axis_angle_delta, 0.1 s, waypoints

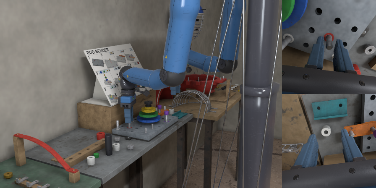R 413 -272 137, 0 0 -100, -11 99 0, 46. L 454 95 68, 0 0 -100, -36 93 0, 22. Base. Camera -472 1233 546, 58 -78 -23, -80 -59 -2

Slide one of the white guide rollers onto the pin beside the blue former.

right position: -0.1 0.0 0.1; rotation: -0.52 -0.84 -0.18 0.4
left position: -0.6 0.8 3.0; rotation: -0.83 -0.36 -0.42 0.2; gripper: 4.6
base: 0.0 0.0 0.0
